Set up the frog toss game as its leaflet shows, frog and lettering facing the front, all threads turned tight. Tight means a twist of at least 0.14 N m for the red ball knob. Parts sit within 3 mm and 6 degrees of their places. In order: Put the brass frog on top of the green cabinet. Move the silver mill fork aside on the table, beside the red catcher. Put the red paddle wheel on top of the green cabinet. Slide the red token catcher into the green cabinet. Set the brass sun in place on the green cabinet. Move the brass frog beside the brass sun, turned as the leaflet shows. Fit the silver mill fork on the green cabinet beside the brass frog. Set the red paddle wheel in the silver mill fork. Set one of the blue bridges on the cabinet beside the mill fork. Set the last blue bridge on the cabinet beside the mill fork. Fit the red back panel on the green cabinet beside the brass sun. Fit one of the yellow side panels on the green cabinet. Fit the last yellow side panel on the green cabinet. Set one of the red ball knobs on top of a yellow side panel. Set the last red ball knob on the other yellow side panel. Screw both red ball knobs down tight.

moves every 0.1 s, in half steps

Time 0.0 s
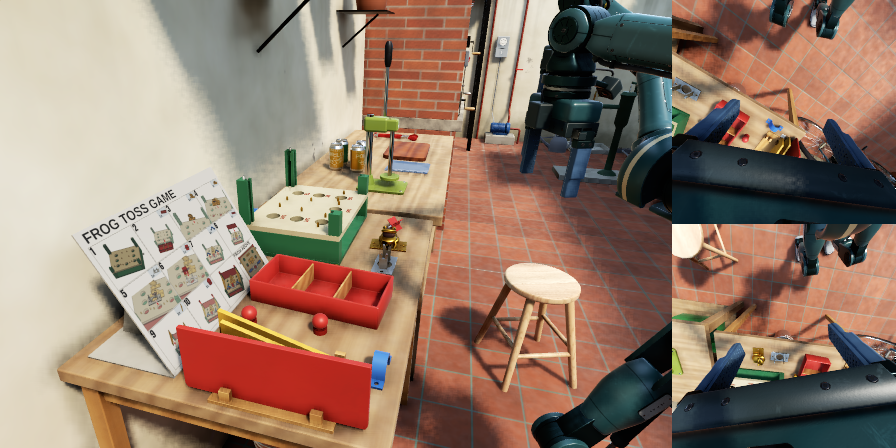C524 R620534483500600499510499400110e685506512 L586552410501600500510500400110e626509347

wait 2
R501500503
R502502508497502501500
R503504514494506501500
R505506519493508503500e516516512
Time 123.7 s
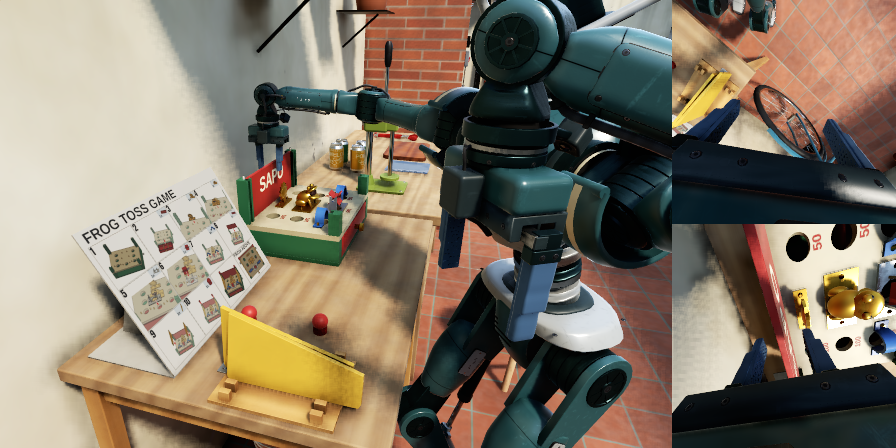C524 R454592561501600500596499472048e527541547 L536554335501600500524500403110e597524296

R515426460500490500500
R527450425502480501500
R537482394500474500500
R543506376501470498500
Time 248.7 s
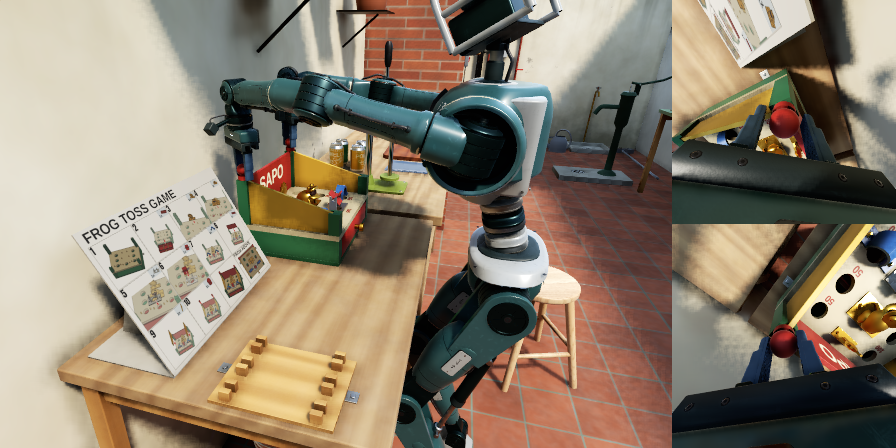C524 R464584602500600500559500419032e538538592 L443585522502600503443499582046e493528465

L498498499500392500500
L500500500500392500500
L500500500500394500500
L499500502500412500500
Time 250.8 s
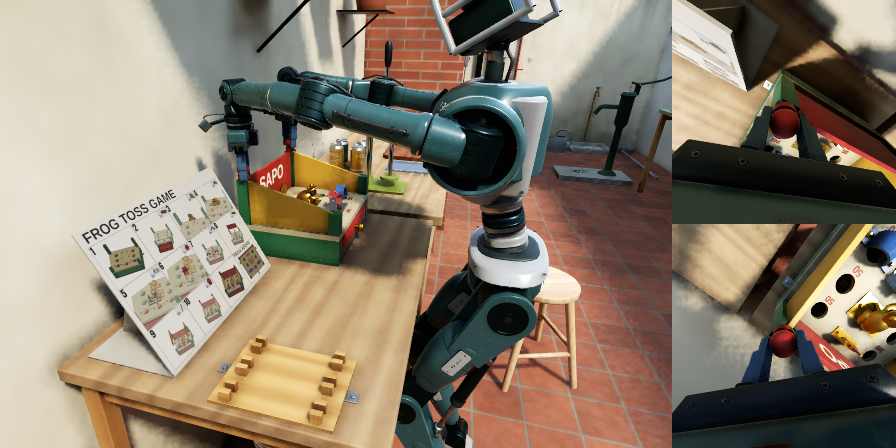C524 R464584602500600500559500419032e538538592 L443585521504600501506499600032e493530465

L501500498500608500500
L500500500500608500500
L500500500500604500500
L499500502500586500500
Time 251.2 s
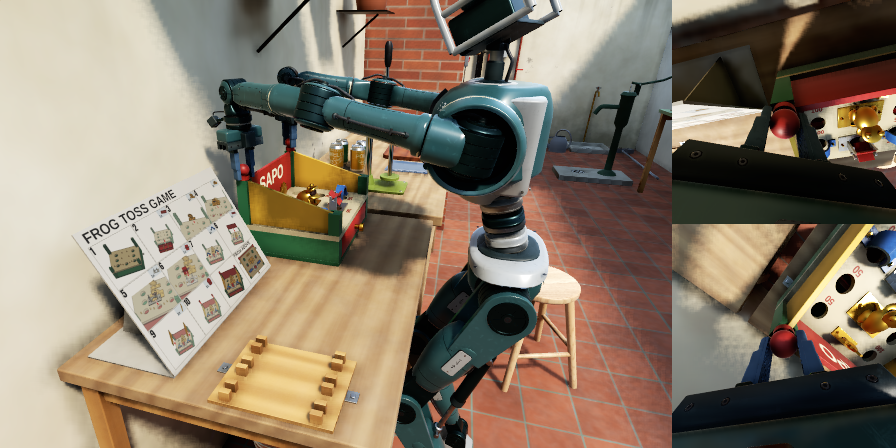C524 R464584602500600500559500419032e538538592 L443585520504600499572498569032e493531467

L501500503500562500500
L501500503502534501500
hold
hold
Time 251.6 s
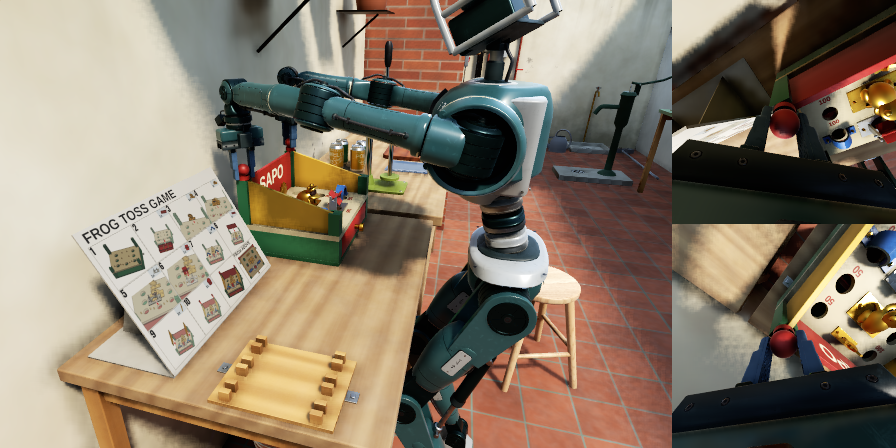C524 R464584602500600500559500419032e538538592 L443585520503600498585498553032e493531467

L502500504500510500500
L502500504500518500500
L502500504500522500500e502494504
L502500504500520500500
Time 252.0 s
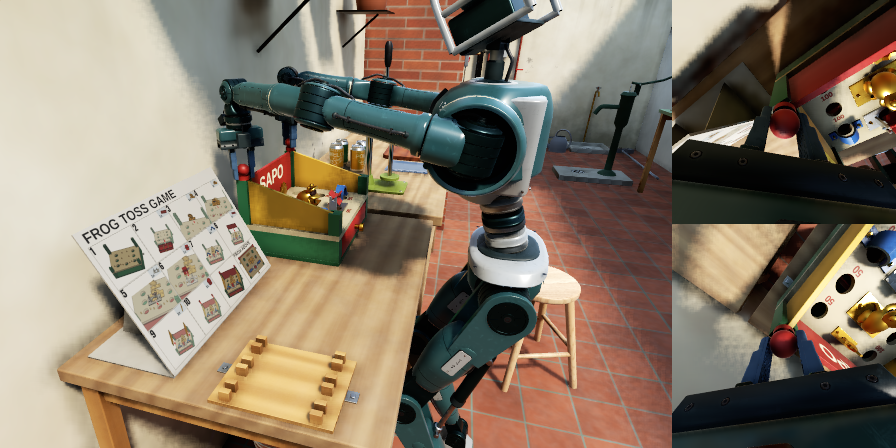C524 R464584602500600500559500419032e538538592 L442585520503600498591498542032e493531467

L502500504500514500500
hold
hold
L502500504500510500500
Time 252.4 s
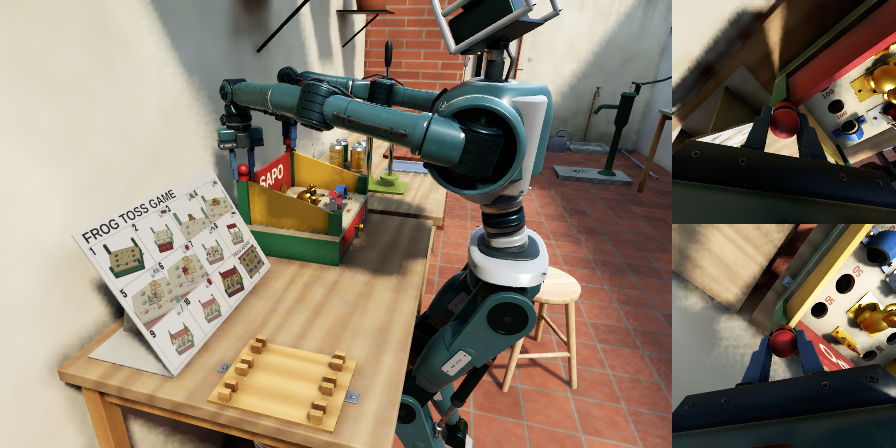C524 R464584602500600500559500419032e538538592 L442585520503600497593498538032e493531467

L502500504500518500500
L502500504502522501500
L502500504502522501500
L502500504500514500500
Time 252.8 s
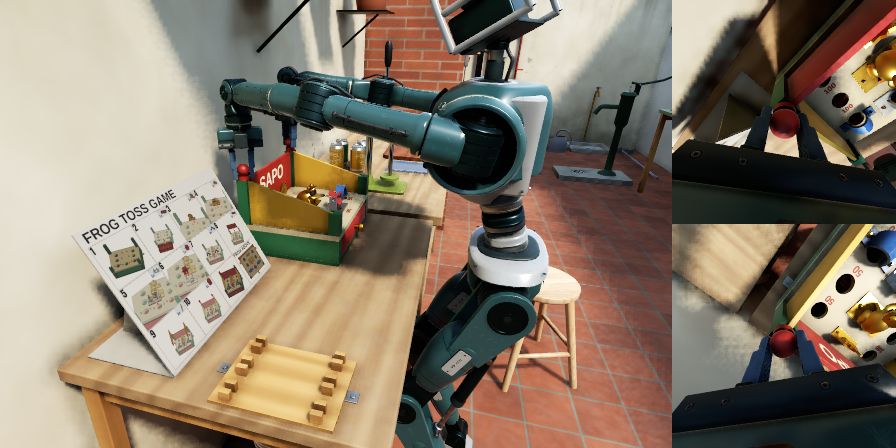C524 R464584602500600500559500419032e538538592 L442585520502600498597498526032e493531467

L502500504500506500500
hold
hold
L503500502500500500510
L504500500500500500514
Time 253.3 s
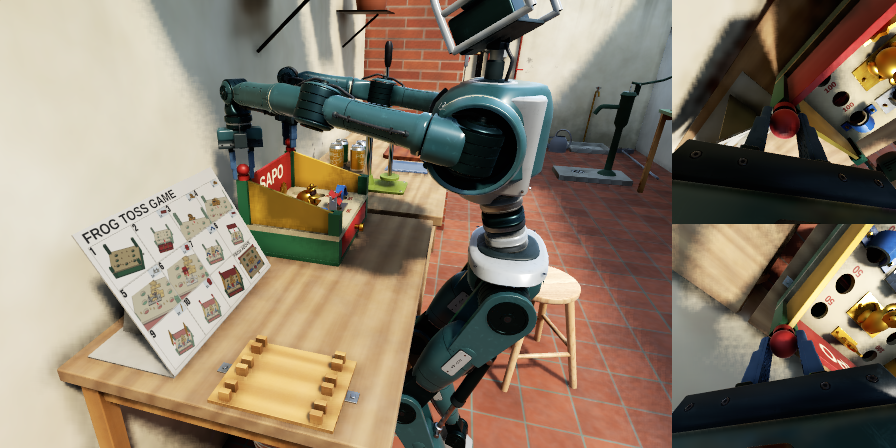C524 R464584602500600500559500419032e538538592 L442585520502600497597498523035e493531467

hold
hold
hold
L500500500500496500500
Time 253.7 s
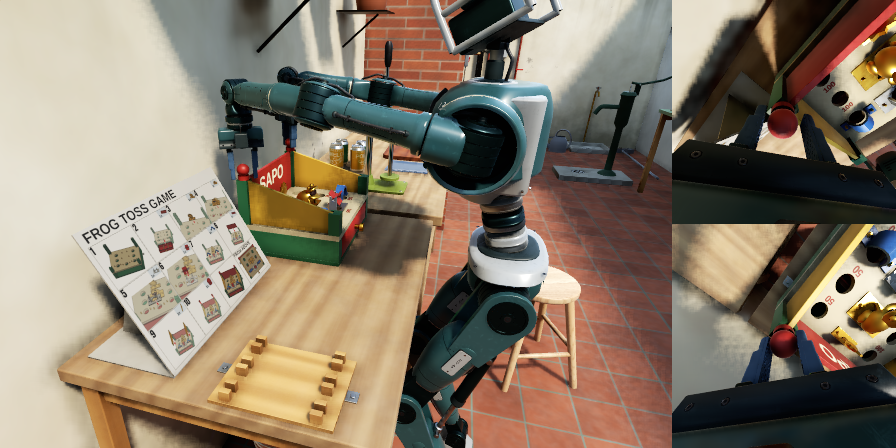C524 R464584602500600500559500419032e538538592 L443585520502600497597498524046e493530466

L501500498500478500500
L503500499500456500500
L503498502500426500500
L503498502500404500500
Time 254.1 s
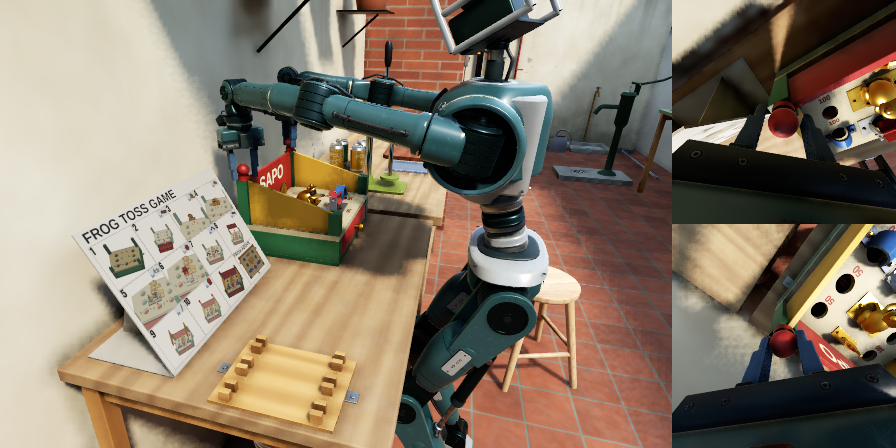C524 R464584602500600500559500419032e538538592 L443585520503600498586498552046e493530466

L502500504500394500500
L502500504500392500500
L502500504500390500500
L502498504500390500500
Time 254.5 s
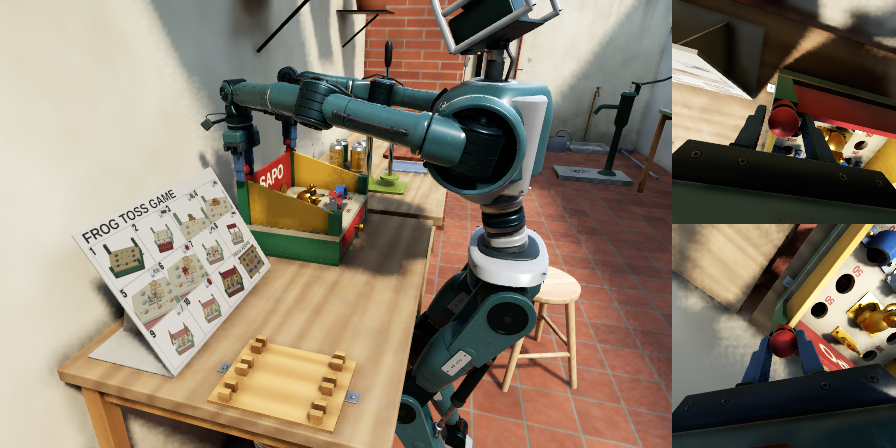C524 R464584602500600500559500419032e538538592 L444585521504600501515498599046e493530465

L500498504500390500500
L500498504500390500500e502486497
L498500503500390500500
L498500503500390500500
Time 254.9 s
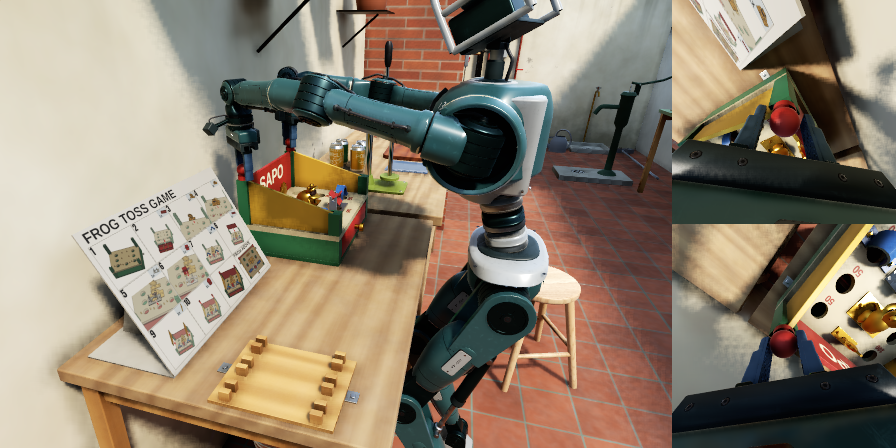C524 R464584602500600500559500419032e538538592 L443585522503600503440499580046e493528465

L498500503500390500500
L497498501500390500500
L497500501500392500500
L496500500500396500500
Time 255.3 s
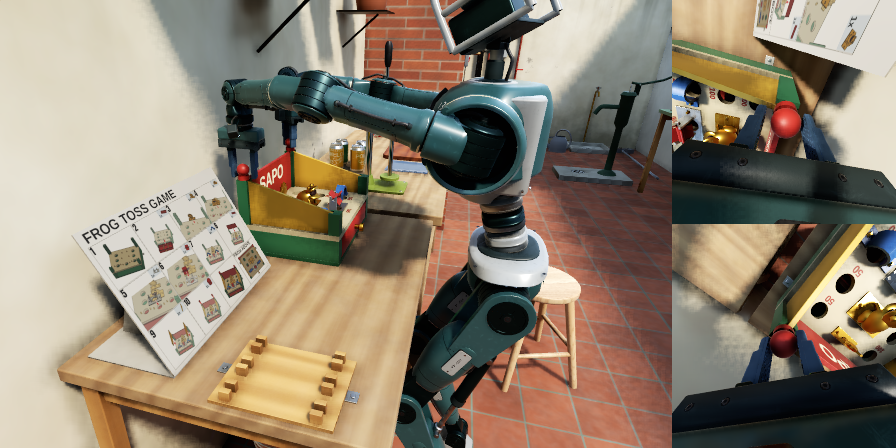C524 R464584602500600500559500419032e538538592 L442585522500600504401499515046e493526464

L497500501498414499500
L498498499500438500460
L500500500500466500460
L500498500500488500460
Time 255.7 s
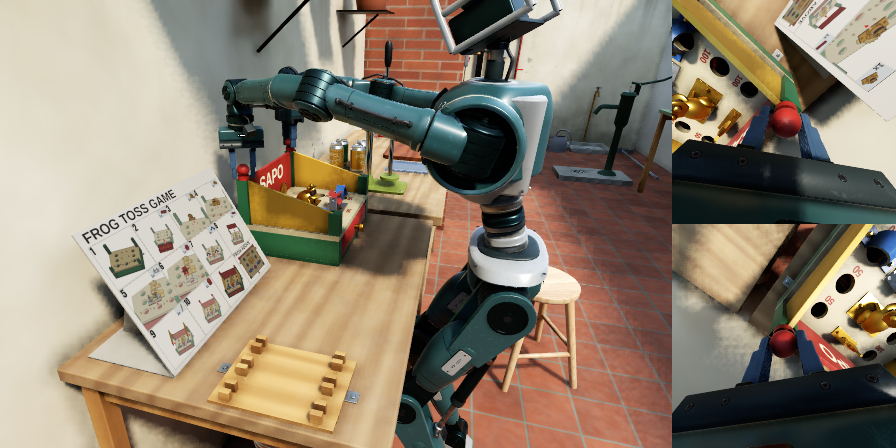C524 R464584602500600500559500419032e538538592 L442585522498600503403499476034e494525465

L502500501500498500463
hold
hold
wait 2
L504500500500522500500
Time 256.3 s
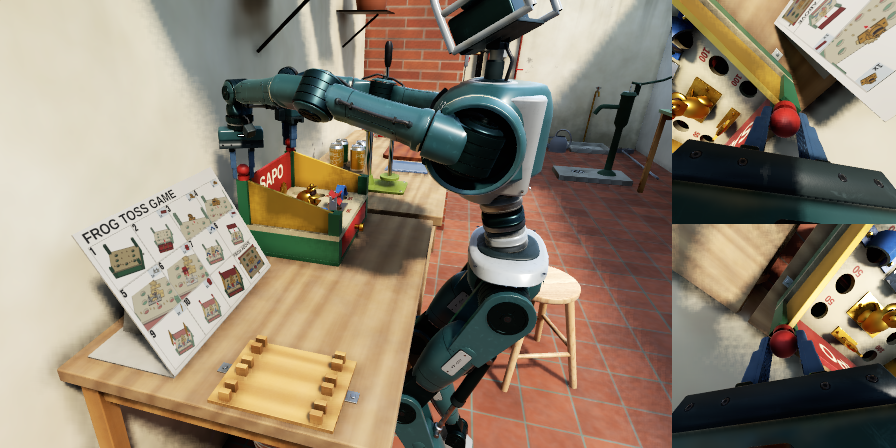C524 R464584602500600500559500419032e538538592 L442585522498600503403499476032e494525465

L506500501500546500500
L506500501500576500500
L509500501500598500500
L507500500500610500500
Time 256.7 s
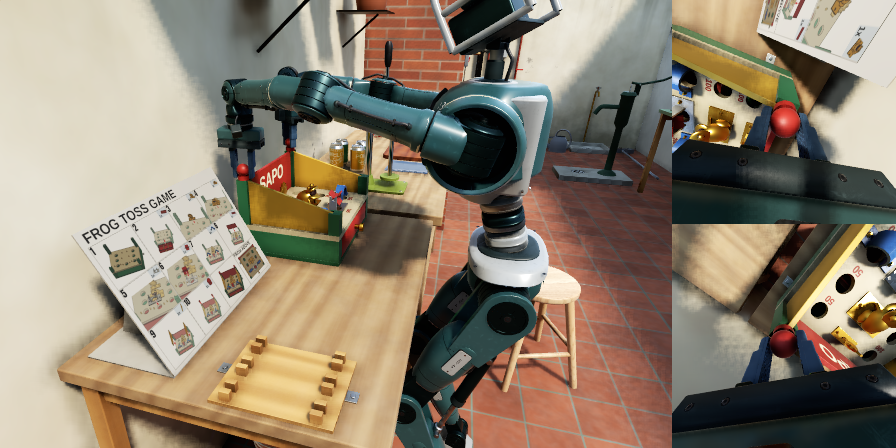C524 R464584602500600500559500419032e538538592 L442585522500600504403499522032e493526464

L507500500500610500500
L507500500498612499500
L507500497498612499500
L505500496500610500500
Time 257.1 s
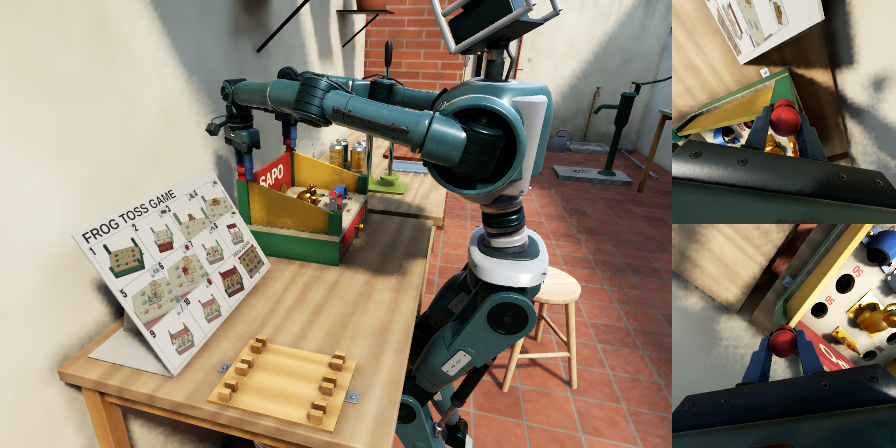C524 R464584602500600500559500419032e538538592 L444585522503600503447499585033e493528465

L501500494502610501500
L494500491502610501500
L485500493502610501500
L479500496502610504500
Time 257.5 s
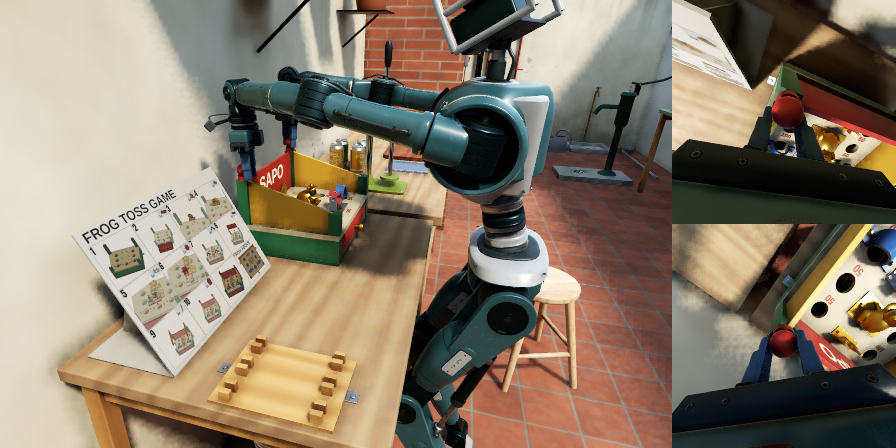C524 R464584602499600500559500419032e538538592 L447585520507600499521499598027e493529464

L471500501506606506500
L469502509507588504500
L469502516506566506500
L471502524507536507500
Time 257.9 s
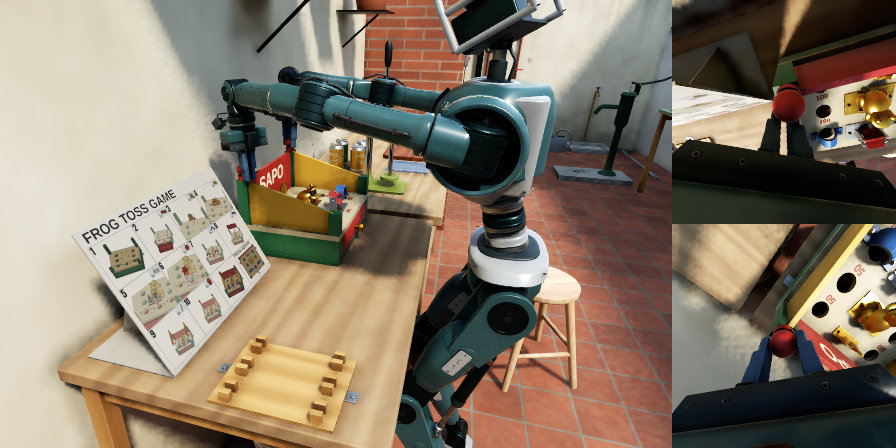C524 R464584602499600501558501419032e538538592 L447585516508600496570498571009e492530463

hold
hold
hold
hold
R494508506498500499500 L494506506498500499500
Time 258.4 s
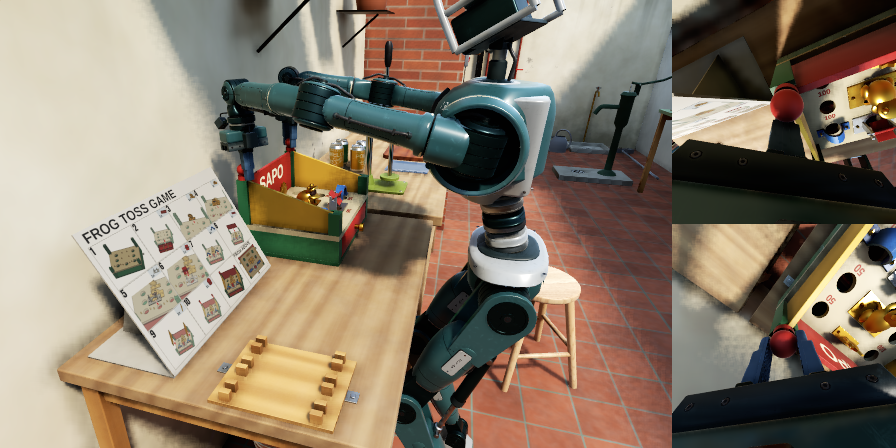C524 R464584602499600501558501419032e538538592 L447585516507600495578497563000e492530463

hold
hold
hold
hold
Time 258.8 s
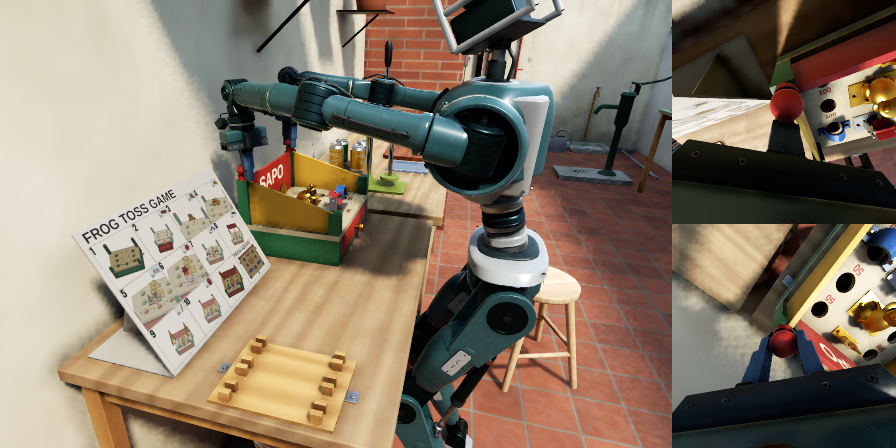C524 R464584602499600500558500419032e538538592 L447585516508599494578497562000e492530464

L494506510502500501525
hold
L492506509502498501540
L488506504501498503540
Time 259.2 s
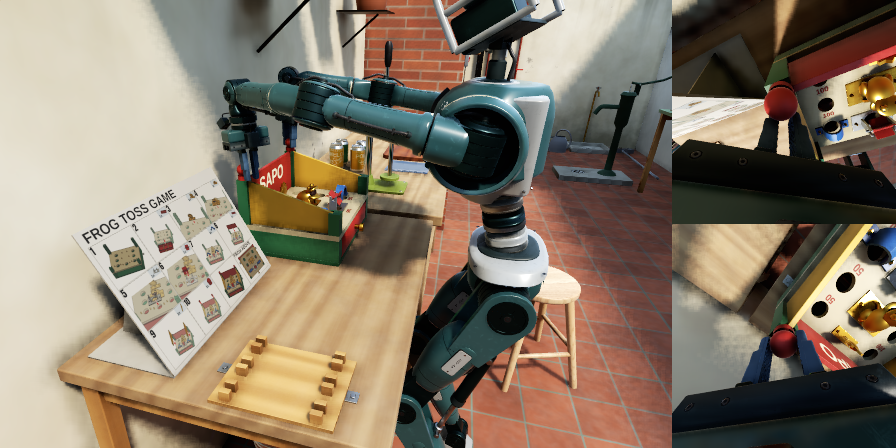C524 R464584602499600500558500419032e538538592 L448585517509599494578497562019e492530463

L483506501501498503536
hold
hold
hold
